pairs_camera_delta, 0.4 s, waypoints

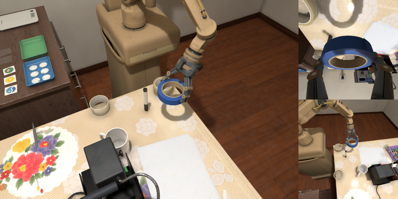R 89 -37 767, -40 79 45, 60 61 -53, 104, tips 0 -61 123, 10 57 124, -10 58 123. Camera 738, -2 -63 -77

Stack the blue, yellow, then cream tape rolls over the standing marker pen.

position x=-79 y=-27 z=+9 rotation rx=+0.4 ry=+6.2 rz=+8.6 grip=-15 thumb thumb_x=+0 thumb_y=+41 thumb_z=+4 index index_x=+0 index_y=-31 index_z=+2 middle middle_x=+0 middle_y=-31 middle_z=+4
